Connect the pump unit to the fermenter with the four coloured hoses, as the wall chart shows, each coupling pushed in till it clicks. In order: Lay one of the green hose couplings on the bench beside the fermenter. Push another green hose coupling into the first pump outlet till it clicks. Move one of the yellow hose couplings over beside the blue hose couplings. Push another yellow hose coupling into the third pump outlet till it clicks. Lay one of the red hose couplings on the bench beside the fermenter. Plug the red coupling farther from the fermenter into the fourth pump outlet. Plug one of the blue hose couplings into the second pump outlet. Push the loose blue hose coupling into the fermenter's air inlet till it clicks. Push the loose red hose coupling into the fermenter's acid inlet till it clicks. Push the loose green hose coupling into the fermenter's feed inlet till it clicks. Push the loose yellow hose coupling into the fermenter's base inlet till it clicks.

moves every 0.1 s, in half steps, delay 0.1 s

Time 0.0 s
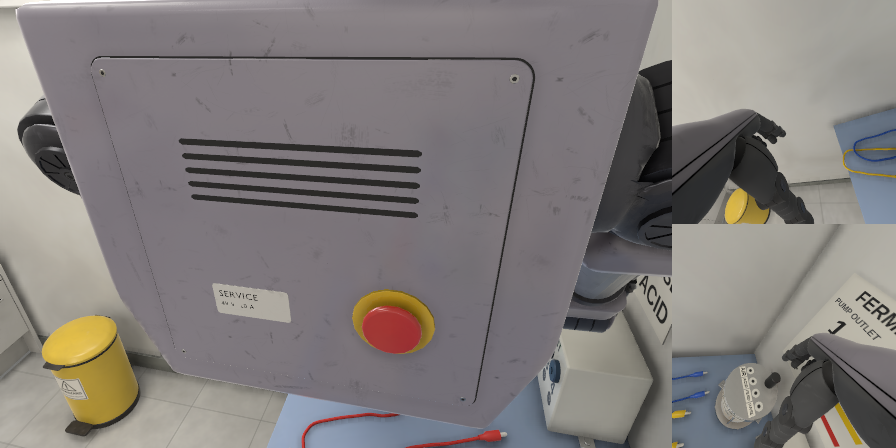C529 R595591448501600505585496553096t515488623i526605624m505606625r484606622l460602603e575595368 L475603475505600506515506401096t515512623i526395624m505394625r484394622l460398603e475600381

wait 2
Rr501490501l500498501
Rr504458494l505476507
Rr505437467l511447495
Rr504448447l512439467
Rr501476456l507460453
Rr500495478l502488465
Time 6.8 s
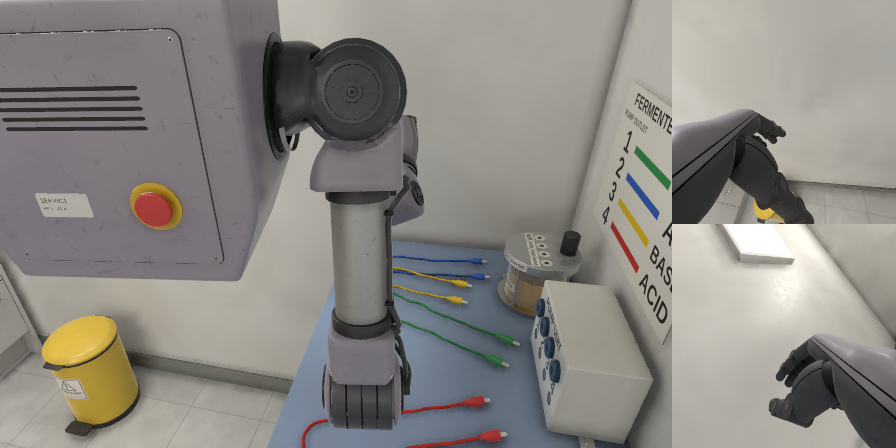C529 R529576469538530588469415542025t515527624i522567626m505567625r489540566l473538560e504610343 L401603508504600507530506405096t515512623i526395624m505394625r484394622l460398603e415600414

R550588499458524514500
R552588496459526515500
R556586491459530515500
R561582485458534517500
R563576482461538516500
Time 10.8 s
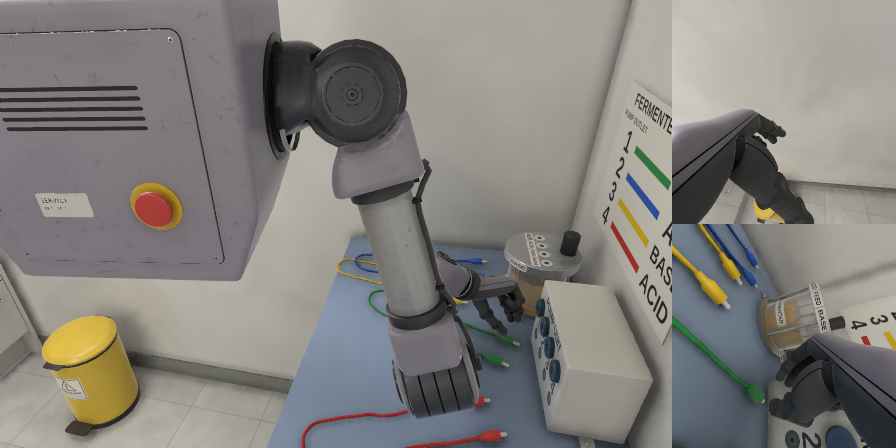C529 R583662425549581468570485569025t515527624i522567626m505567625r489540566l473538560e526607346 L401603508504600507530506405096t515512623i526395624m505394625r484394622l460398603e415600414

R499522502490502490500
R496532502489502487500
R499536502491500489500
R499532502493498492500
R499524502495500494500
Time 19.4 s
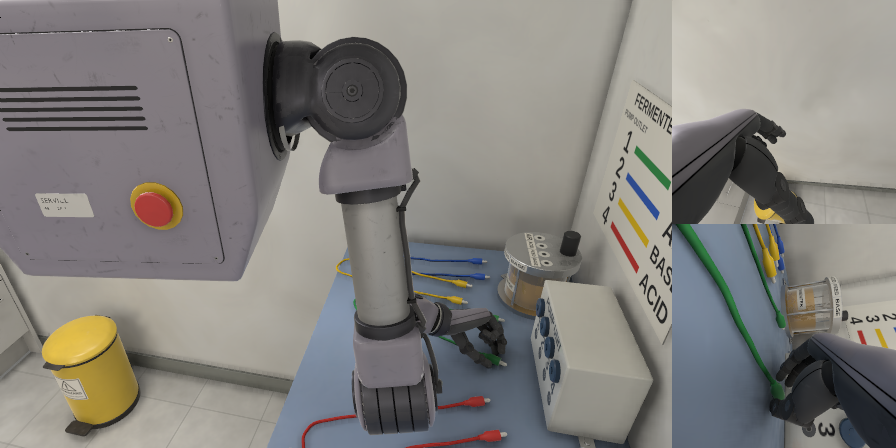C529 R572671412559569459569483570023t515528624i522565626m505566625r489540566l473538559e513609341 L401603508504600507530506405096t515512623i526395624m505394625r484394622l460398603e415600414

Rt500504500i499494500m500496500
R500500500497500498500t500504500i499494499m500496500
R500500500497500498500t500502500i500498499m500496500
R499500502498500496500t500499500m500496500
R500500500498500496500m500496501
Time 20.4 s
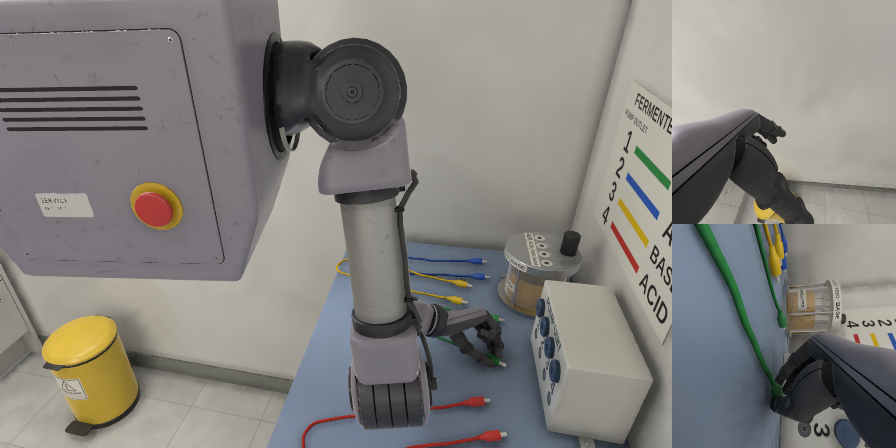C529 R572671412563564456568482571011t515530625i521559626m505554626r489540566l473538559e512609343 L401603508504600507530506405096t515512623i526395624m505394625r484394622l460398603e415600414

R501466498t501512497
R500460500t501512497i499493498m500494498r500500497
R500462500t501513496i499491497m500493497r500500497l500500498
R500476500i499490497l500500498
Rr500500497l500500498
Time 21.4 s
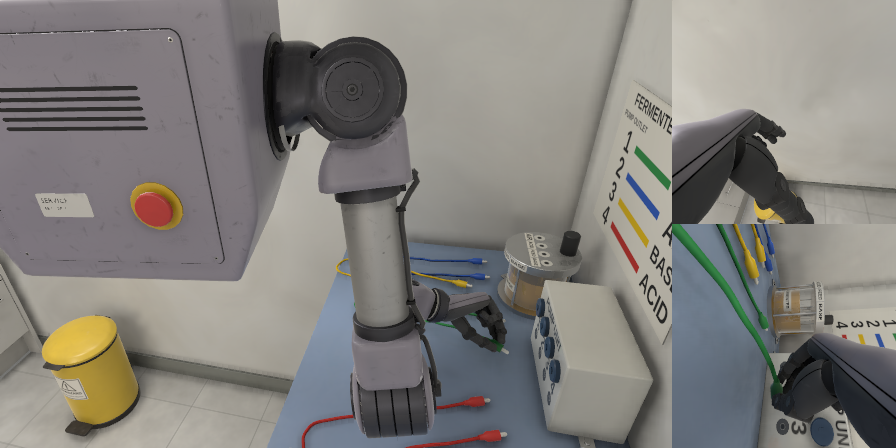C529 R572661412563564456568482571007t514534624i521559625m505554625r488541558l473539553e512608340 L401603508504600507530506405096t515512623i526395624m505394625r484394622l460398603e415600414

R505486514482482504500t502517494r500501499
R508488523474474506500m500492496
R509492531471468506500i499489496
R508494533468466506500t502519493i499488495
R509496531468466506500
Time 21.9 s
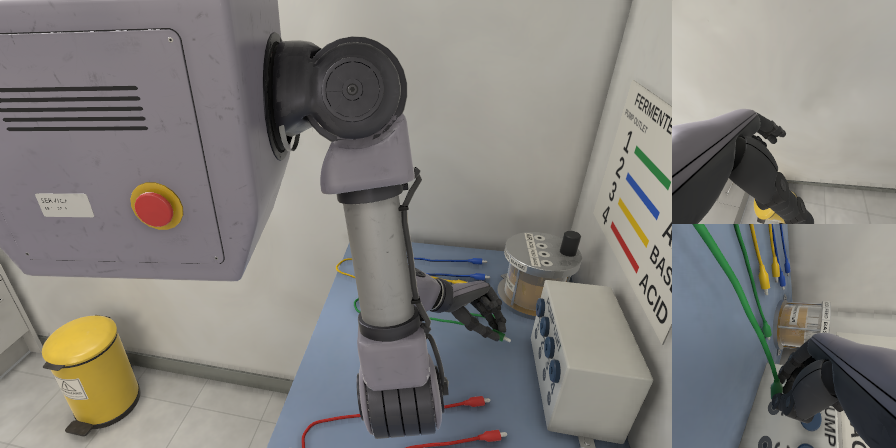C529 R573658416568559457556496583007t514534624i521559625m505554625r488543556l472540551e515608340 L401603508504600507530506405096t515512623i526395624m505394625r484394622l460398603e415600414

R512498531468468506500
R514498528470468508500
R515498523474472506500
R518502513482482504500
R516504505492492501500
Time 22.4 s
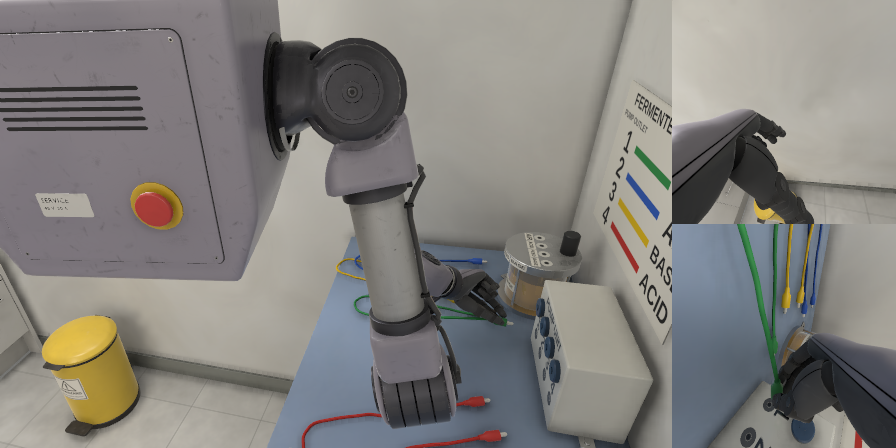C529 R577657425578551463526527593007t514534624i521559625m505554625r488543556l472540551e519608344 L401603508504600507530506405096t515512623i526395624m505394625r484394622l460398603e415600414

R512502501
hold
hold
hold
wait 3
R508510493500496503500
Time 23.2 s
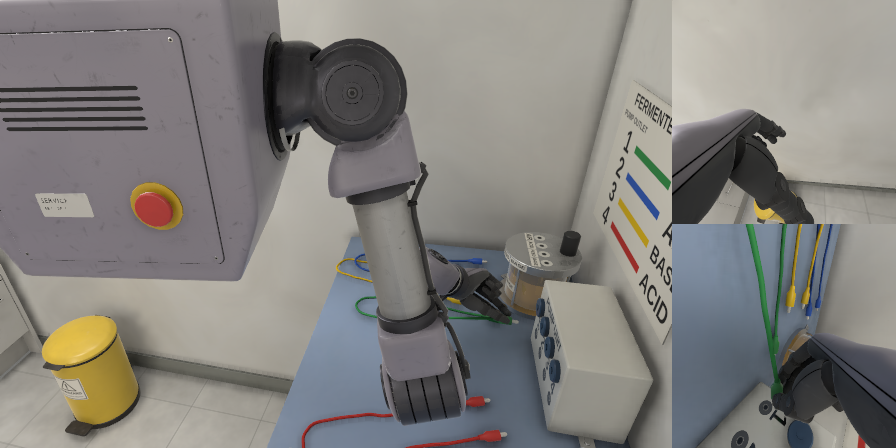C529 R580658426579550464522531593007t514534624i521559625m505554625r488543556l472540551e522608344 L401603508504600507530506405096t515512623i526395624m505394625r484394622l460398603e415600414

R515520486500492503500
R522522484
R523518489
R522510494
R519504494
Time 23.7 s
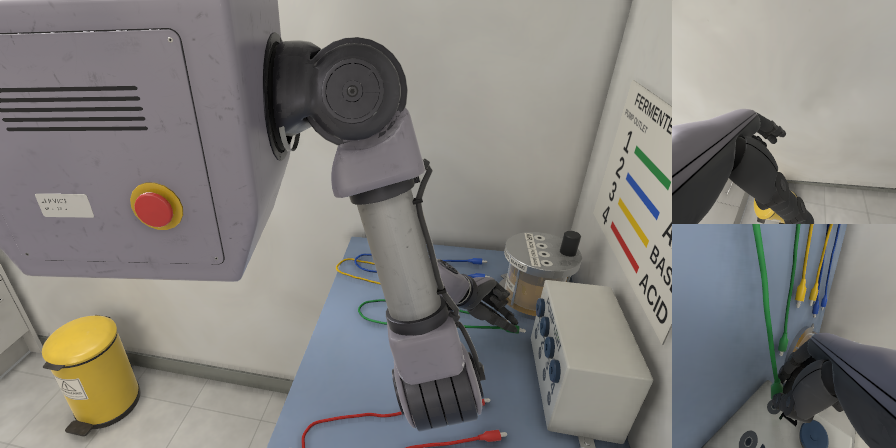C529 R584662423579551467519531593007t514534624i521559625m505554625r488543556l472540551e526606342 L401603508504600507530505405096t515512623i526395624m505394625r484394622l460398603e415600414

R516500495
R512500497
R511500498
R512500497
R511498495
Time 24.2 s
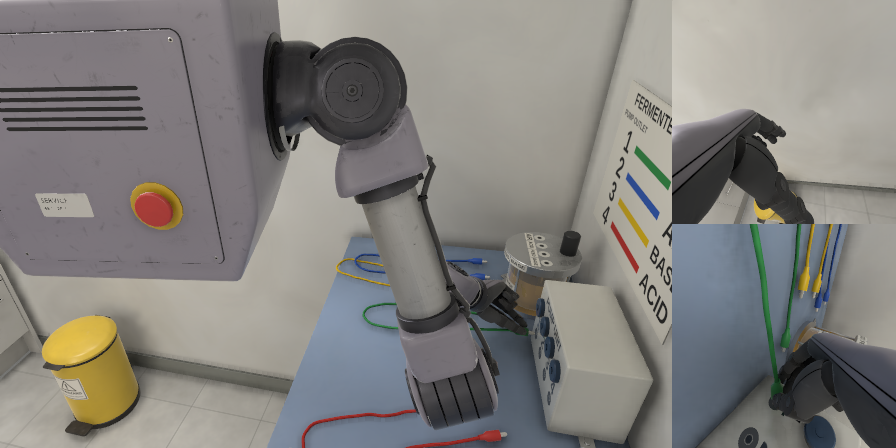C529 R588662422579551467519531593007t514534624i521559625m505554625r488543556l472540551e530605341 L401603508504600507530506405096t515512623i526395624m505394625r484394622l460398603e415600414

R510498497
Rt503518494
R507500498
hold
hold
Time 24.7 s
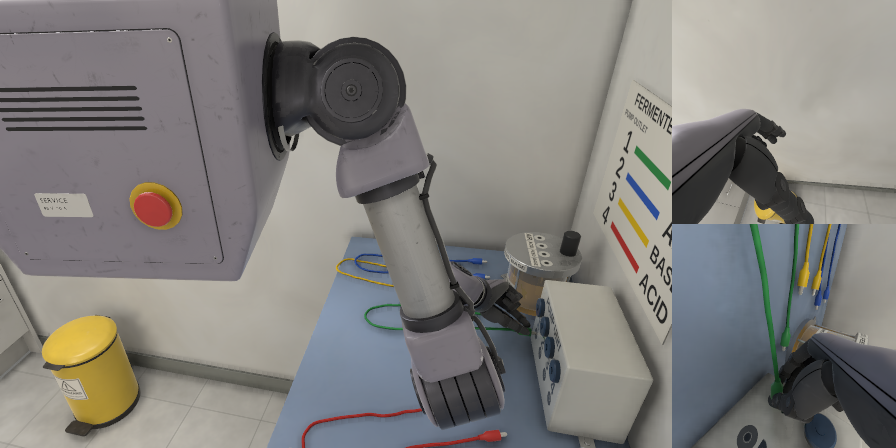C529 R589662422579552467519531593007t515535624i522559625m505554625r488543556l472540551e531604341 L400603508504600507530506405096t515512623i526395624m505394625r484394622l460398603e415600414

R511500495t503523491i499485494m500489494
R515500493t503524490i499484494
R517500490t503525490
R518500489i499483493m500496498
Rt503521492m500498499
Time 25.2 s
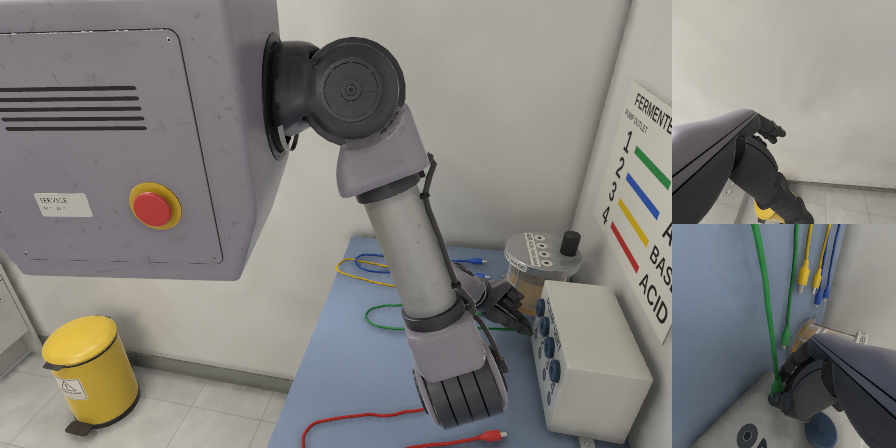C529 R590662421579552467519531593001t514537623i522561626m505545620r488543556l472540551e532604340 L400603508503600507530506405096t515512623i526395624m505394625r484394622l460398603e415600414

hold
R511500498
hold
hold
hold
R506500499t504521491i498479491m500497498
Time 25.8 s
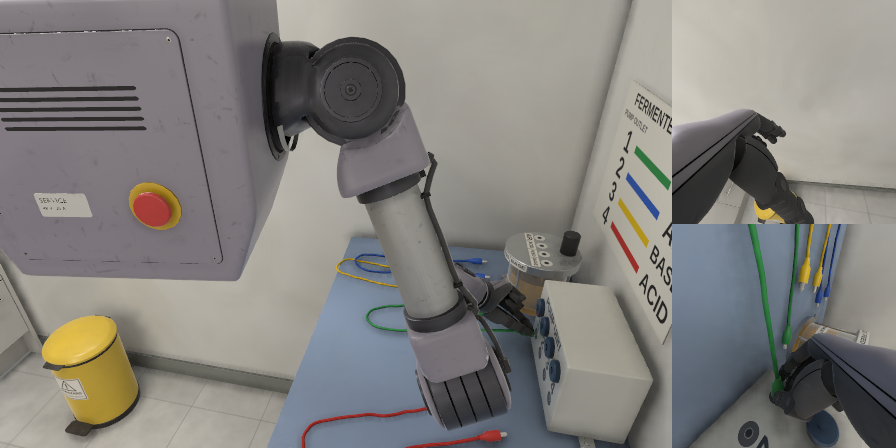C529 R590662421579552467519530593001t515538623i522561626m505545620r488543556l472540551e533603340 L400603508503600507530506405096t515512623i526395624m505394625r484394622l460398603e415600414

R500502500t503516494i499484494m500498499
R500502500t501506498i500494498m500499499
R500502500t500499500i500501500m500501500
hold
R500500500500498497500i500501500m500502500
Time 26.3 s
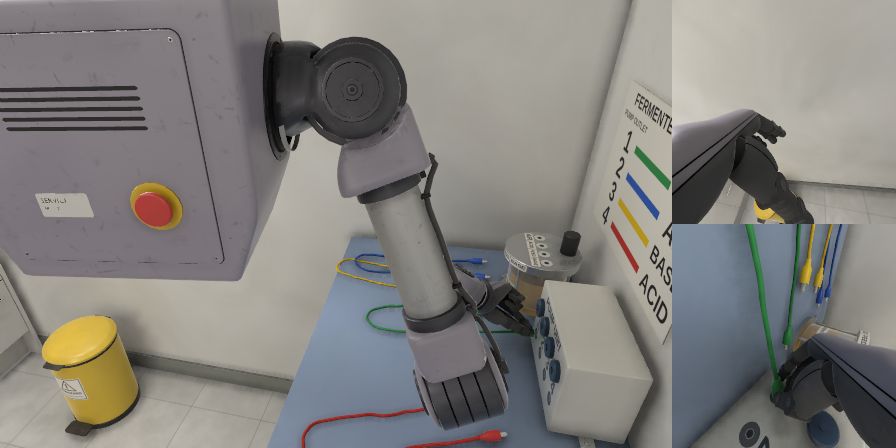C529 R590662421579551467519531593003t514536623i522563626m505546620r488543556l472540551e532604340 L401603508504600507530506405096t515512623i526395624m505394625r484394622l460398603e415600414

Rt500499500
R500502500500500497500t500497500i500503500m500504501
R500502500498500496500t500494500i500504499m500510502r500499503l500499502
R496502499498498493500t501494501m500515504r500498506l501498505
R487506501497498488500i500500499m500517505r500497507l501498506
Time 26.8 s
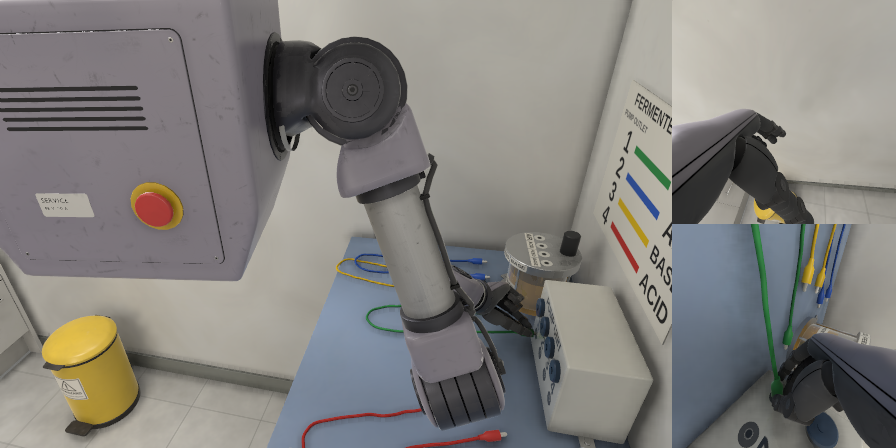C529 R590662421581548467519531593012t514532623i522566625m505552621r488542557l472539552e531604341 L401603508504600507530506405096t515512623i526395624m505394625r484394622l460398603e415600414

R482510501497498483500t500499501i500498500m500510503r500499506l500499505
R476512502497498483500m500503501r500500504l500500504
R479510502496498485500t500502500i500500501m500499500r500500503l500500503
R486506502495498489500t500506500i500497500m500496500
R494502501499500494500t500505500i500495500m500496500
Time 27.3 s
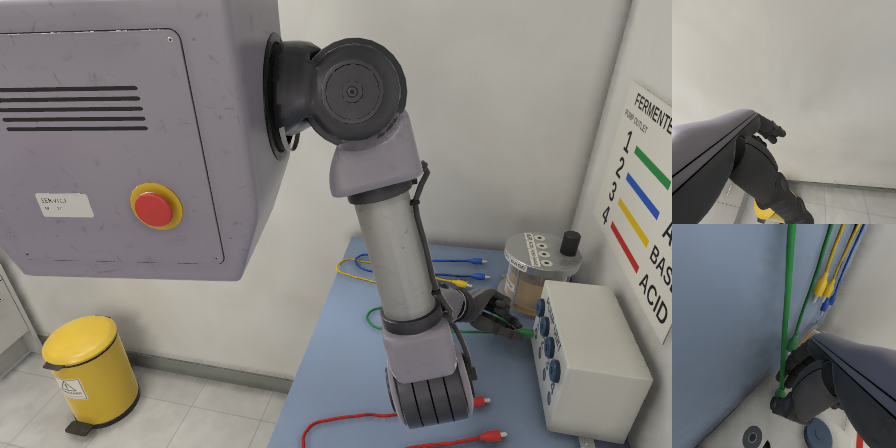C529 R585664421588536468522531593020t515530624i522566626m505564625r489540565l473538559e523607343 L401603508504600507530506405096t515512623i526395624m505394625r484394622l460398603e415600414

R498502499500500497500t500504500i499494499m500496500
R498502499498498496500t500504500i500495500m500496500
R500500500498498496500t500504500i500495500m500496500
R500500500500498497500t500504500i500496500m500496500
R500500500501498496500t500504500i500495500m500495500
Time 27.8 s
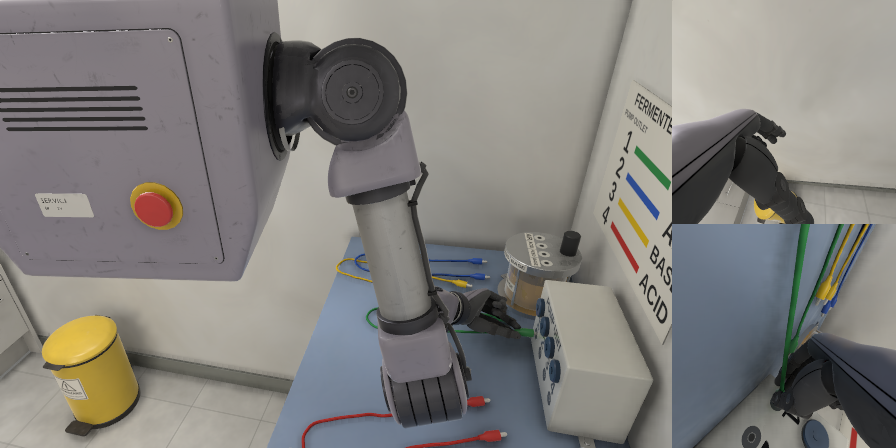C529 R585664421589532468522531592005t515537624i521558625m505558625r489540566l473538560e522608343 L401603508504600507530506405096t515512623i526395624m505394625r484394622l460398603e415600414

Rt500504500i500495500m500500501
R504498498500500497500t500499500m500501500
R511494498t501513496i499493498m500493497r500500499l500500499
R517494497t503523491i499488495m500487494r500500497l500500497
R522496494t503528488i499487494m500484493
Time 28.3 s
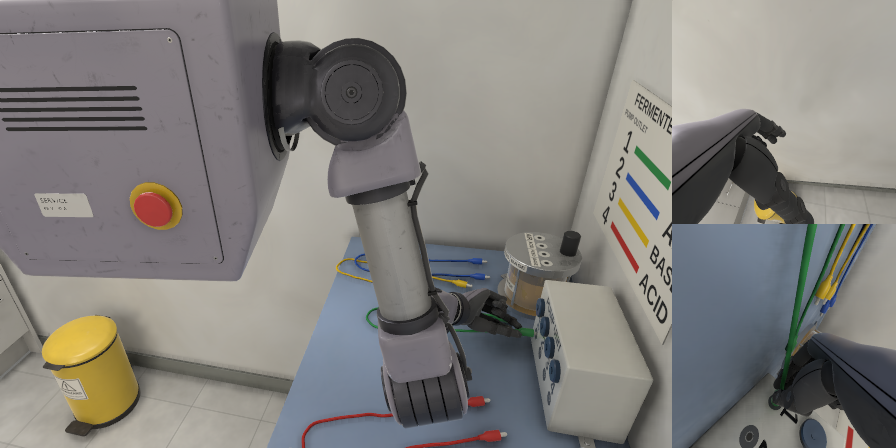C529 R585664422590530469522531593002t515539625i521553626m505557626r489540565l473538559e522608343 L400603508504600507530506405096t515512623i526395624m505394625r484394622l460398603e415600414

R527498487t504528488i499487494r500500497
R533498482t504528487i499487494m500483492r500500497l500500498
R539498481t504528487i499487494l500500498
R541498481t504528486i499487494m500481490r500500497l500500498
R541496478t504528486m500480490r500501497l500500498
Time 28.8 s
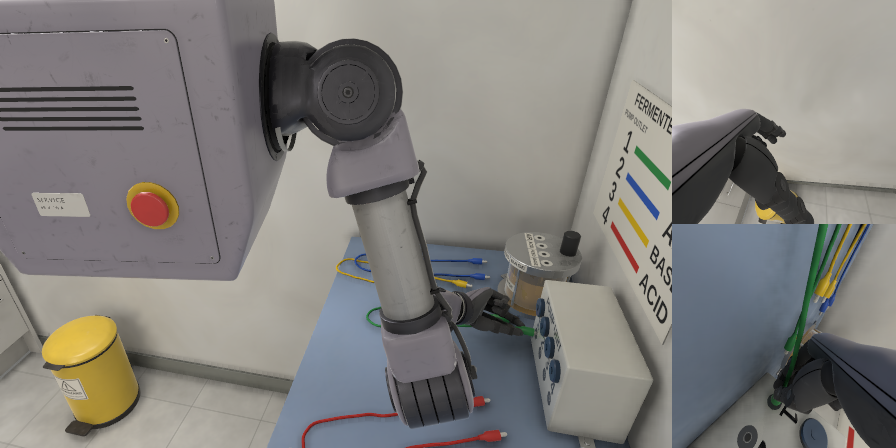C529 R586664422590531470520530593000t515542624i521551624m505559627r489540561l473538555e525607342 L399603508503600507530506405096t515512623i526395624m505394625r484394622l460398603e415600414

hold
R541496478r500501498l500501498
hold
Rt504528486i499486494r500501498l500501498
hold
R541496478
R540496475r500501499l500501499
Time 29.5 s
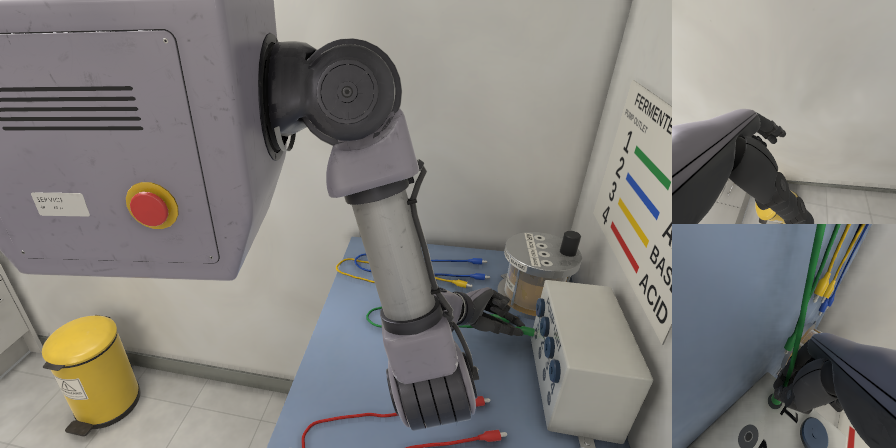C529 R586664421590532471520530593000t515543623i521552625m505560627r488542556l473539552e525606341 L399603508503600507530506405096t515512623i526395624m505394625r484394622l460398603e415600414

R540496472
R540496472
R538496471
R540496469
R540496469
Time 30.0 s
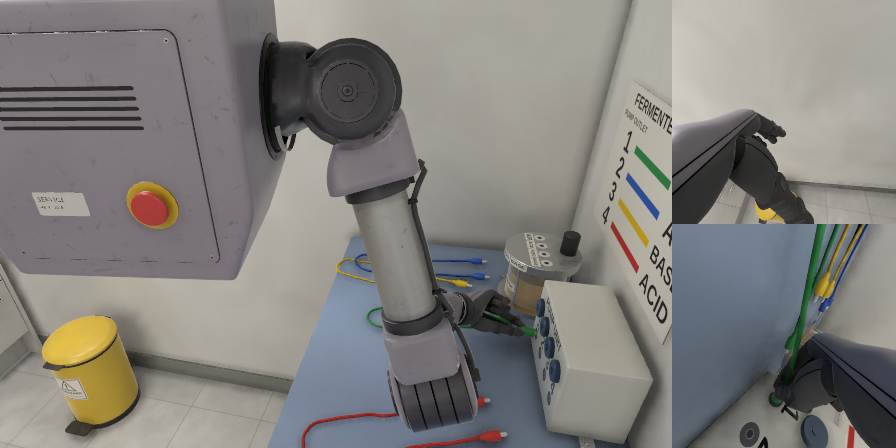C529 R586663421590532471519530594000t515544623i521552625m505562627r488543555l472540551e525606340 L399603509503600507530506405096t515512623i526395624m505394625r484394622l460398603e415600414

hold
hold
R540498475
R542500476
R544500477
hold
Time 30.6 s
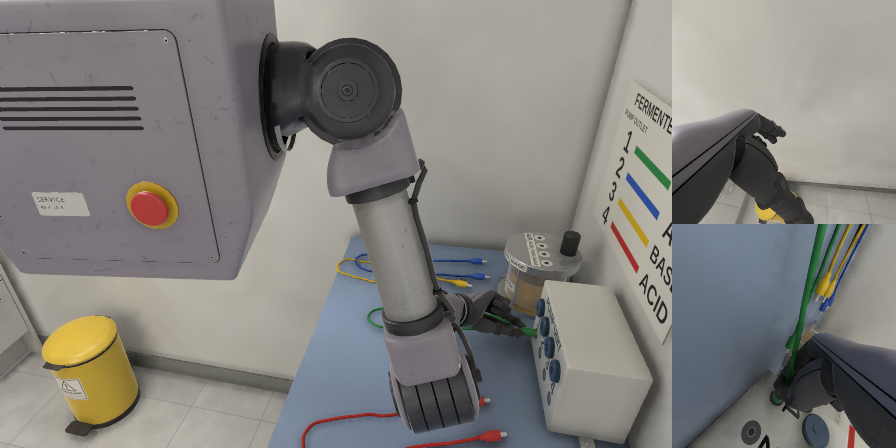C529 R587664420590532471519530593000t515545623i521552625m505563627r488543555l472540551e526606340 L399603508503600507530506405096t515512623i526395624m505394625r484394622l460398603e415600414

R537498483
R538500485
hold
hold
R523498489
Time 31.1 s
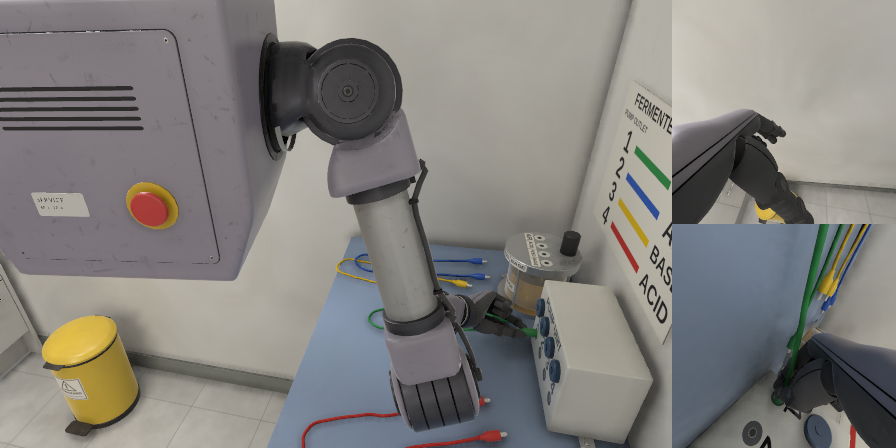C529 R587664420591531471520530593000t515544623i521551625m505562627r488543555l472540551e526606341 L399603508503600507530506405096t515512623i526395624m505394625r484394622l460398603e415600414

R508500496
R500502500
R496502502
R492502501
R489502502t504524488i499489495m500479491l500501500
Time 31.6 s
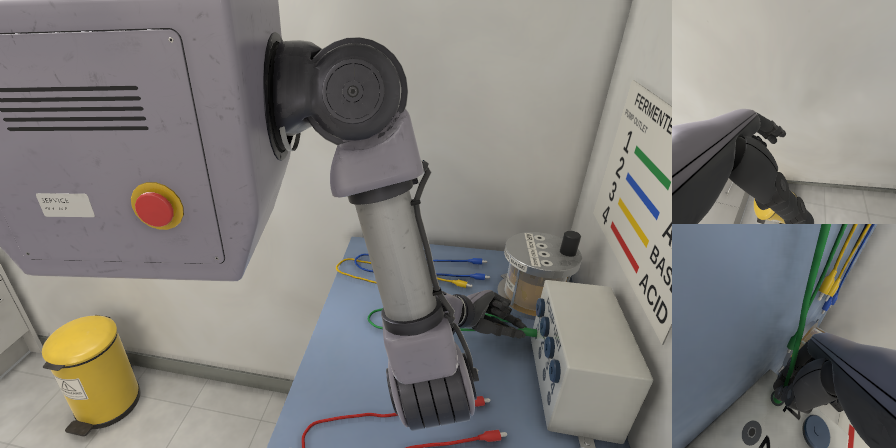C529 R587664420591529469521531593000t515544623i521550624m505562627r488543555l472540551e523607342 L401603508504600507530506405096t515512623i526395624m505394625r484394622l460398603e416600414

Rt504526487i499488494m500478490
Rt505527486m500477489
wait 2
R489502502t505524488i499491495m500480490r500500501l500499500
R488502503t503508495i500501499m500490494r500499505l500498503
Rt502490500i501513501m500501497r500498508l501498506
R485498504t502484501i502517502m500506498r500499507l500500506
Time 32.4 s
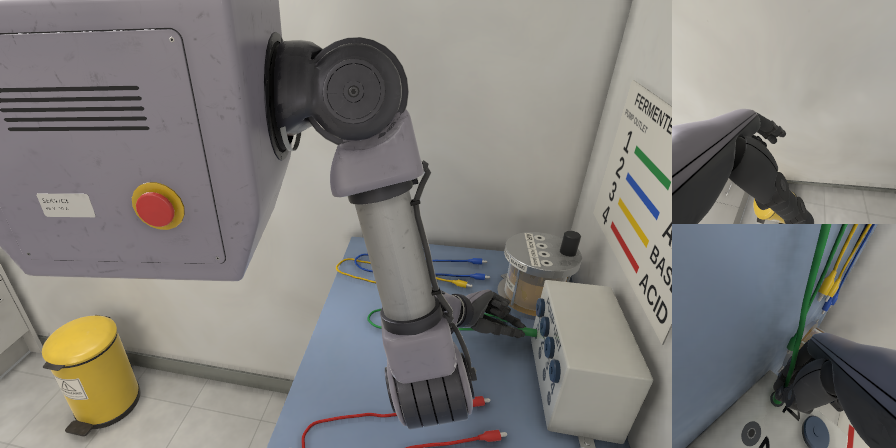C529 R587664420590529469522531593000t513543623i521550624m505561627r488542557l472540551e523607343 L401603508504600507530505405096t515512623i526395624m505394625r484394622l460398603e415600414

R482488507t501482502i502517502m500507499r500499505l500499505
R485474514t500489501i501508500r500499504l500499504
R479452529506506505500t500497500i500502500m500501500
R470438548517510510500
R471444568525516516500
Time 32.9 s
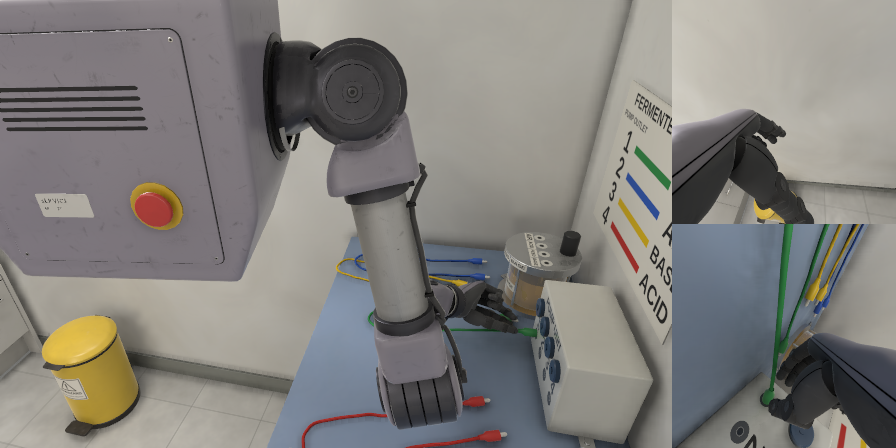C529 R582658424589532468523529593026t515526624i522568625m505568625r489540566l473538560e520608343 L401603508504600507530505405096t515512623i526395624m505394625r484394622l460398603e415600414

R475458586530520520500
R478476595533520519500
R479488601533520519500
R480500599533520519500
R482508596533520519500
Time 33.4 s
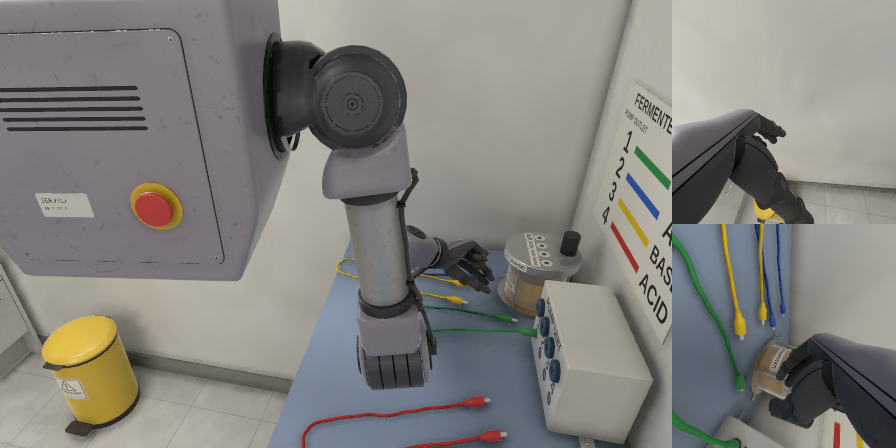C529 R574650447576555466536508593025t515527624i522567625m505567625r489540566l473538560e514612362 L401603508504600507530506405096t515512623i526395624m505394625r484394622l460398603e415600414

R483514594535520520500
R487518592535518520500
R493528574530516517500
R498540553524514515500
R502538524516508509500
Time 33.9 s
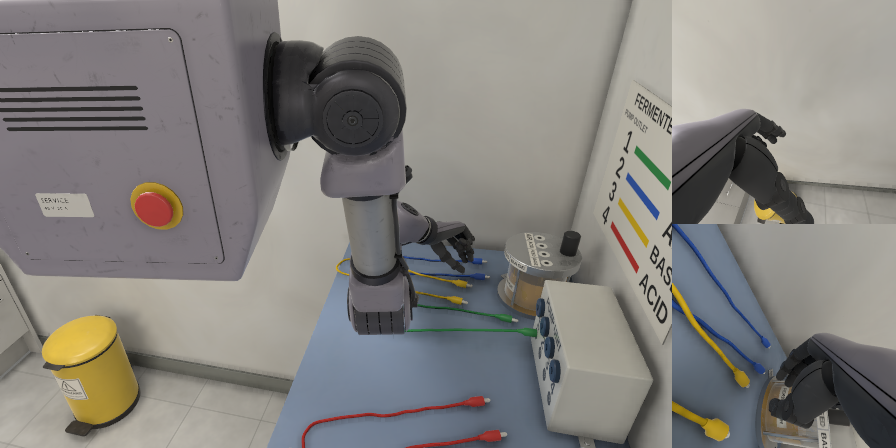C529 R570655471558577474553489584025t515527624i522567625m505567625r489540566l473538560e512610385 L401603508504600507530506405096t515512623i526395624m505394625r484394622l460398603e415600414

R505528504
R504516495502500501500
hold
hold
hold
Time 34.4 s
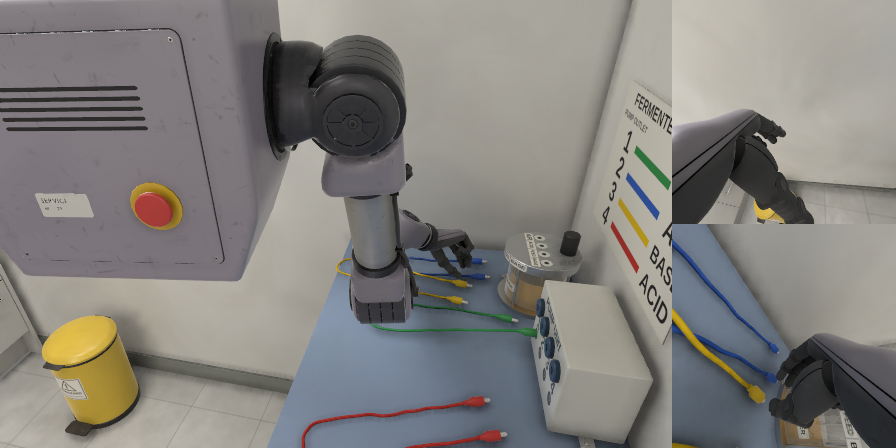C529 R570662474554581477556485581025t515527624i522567625m505567625r489540566l473538560e513609388 L401603508504600507530506405096t515512623i526395624m505394625r484394622l460398603e415600414

hold
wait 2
R500510500498500493500
R500520500495500486500
R497530500493500485500
R497536500495500486500
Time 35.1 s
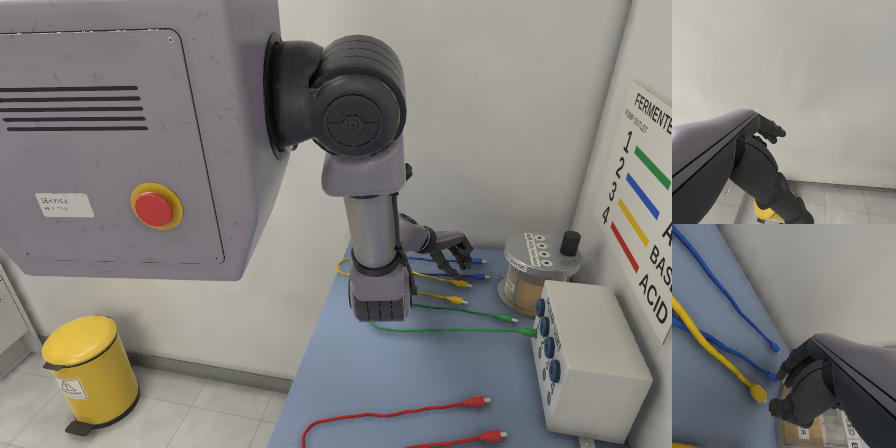C529 R570664474558578475556484582025t515527624i522567625m505567625r489540566l473538560e512609389 L401603508504600507530506405096t515512623i526395624m505394625r484394622l460398603e415600414

R499532502495500489500
R499524502496500492500
R499514502496500495500
R500508500498500496500t500501500i500498500m500498500
R500504500500500497500t500505500i500495500m500495500
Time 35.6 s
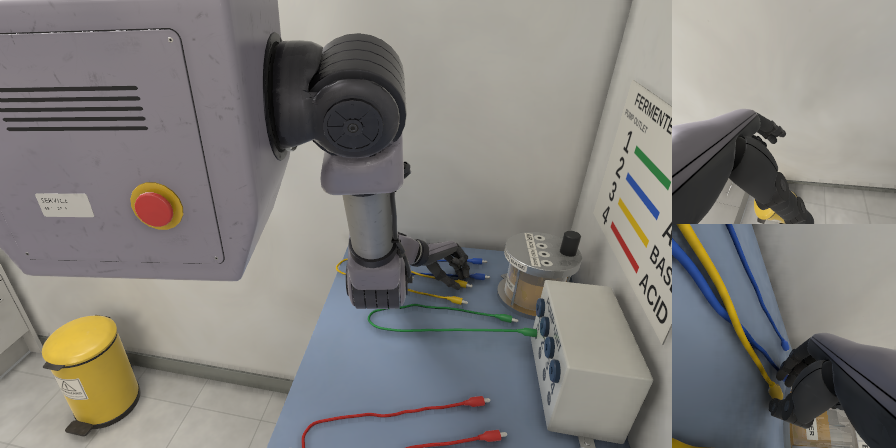C529 R570671474565571472554483582025t515527624i522567625m505567625r489540566l473538560e512607395 L401603508504600507530506405096t515512623i526395624m505394625r484394622l460398603e415600414

R500502500498500496500
R500502500498500496500i500495500m500495500
R499500502498500496500t500503500i500495500m500495500
Rt500503500i500495500m500495500
R498502499498500496500t500504500i499495500m500495500
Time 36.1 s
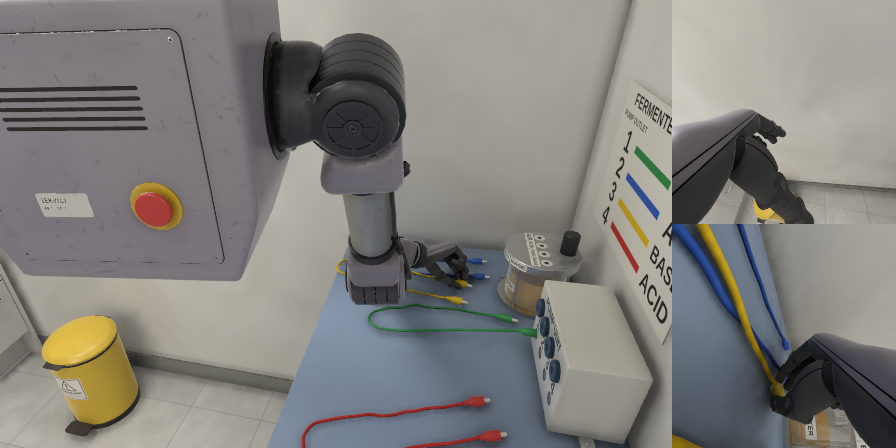C529 R570671474567568471554482582014t515532624i522561625m505560625r489540566l473538560e511607397 L401603508504600507530506405096t515512623i526395624m505394625r484394622l460398603e415600414

Rt500499500i500499500m500495500
R500500500498500496500t500501500i500498500m500499500
R500502500t501510497i500494498m500497498r500500499l500500499
R497502500498500496500t502519494i499491497m500494496r500500497l500500497
R498496499t502523492i499488496m500491495
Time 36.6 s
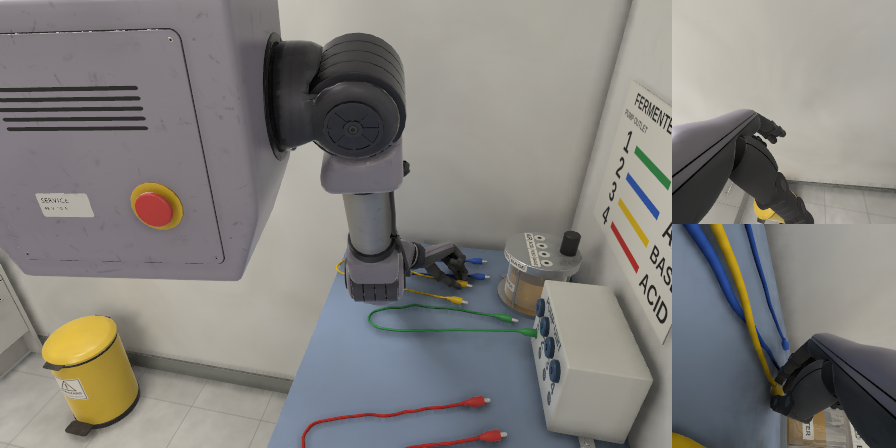C529 R570671474569565470553482583011t515532625i521559626m505556626r489540566l473538560e511606398 L401603508504600507530506405096t515512623i526395624m505394625r484394622l460398603e415600414

R500490500i499488495r500500497
R500478500i499486495m500491496r500500497l500500498
R502464501r500500497l500500498
R500460500r500500497l500500498
R501462498r500500497l500500498
